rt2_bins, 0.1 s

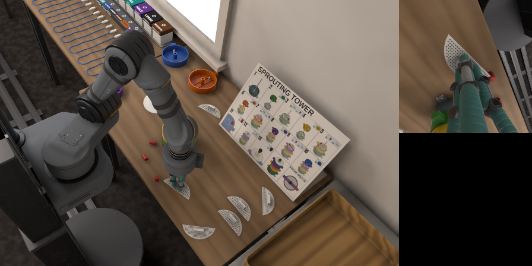R 315 -194 78, 0 -1 -100, -97 -26 0, 14. Base. Camera -21 -618 1092, 41 44 -80, 79 -61 8

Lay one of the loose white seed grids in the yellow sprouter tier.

0 141 125 140 127 127 127 237 128 128 128
